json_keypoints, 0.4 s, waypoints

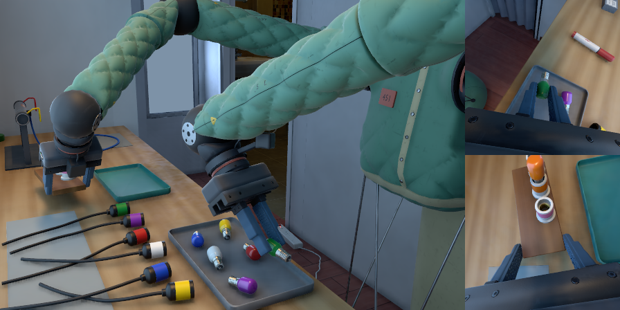R 904 -144 52, 12 -56 -82, -98 -22 0, 69. L 632 278 60, -24 64 -73, 94 35 0, 20. Camera 915 829 373, -36 -89 -27, -93 37 0
{"right": {"points": [889.6, -77.5, 150.1, 948.0, -134.5, 51.4, 860.9, -154.2, 51.7]}, "left": {"points": [661.4, 201.7, 147.6, 651.2, 285.4, 59.9, 613.8, 271.3, 60.0]}}

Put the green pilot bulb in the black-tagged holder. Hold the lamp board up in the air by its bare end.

{"right": {"points": [890.3, -76.8, 154.5, 944.0, -135.7, 56.4, 866.3, -153.3, 56.7]}, "left": {"points": [661.9, 201.6, 154.9, 642.5, 281.7, 67.1, 623.5, 274.6, 67.1]}}
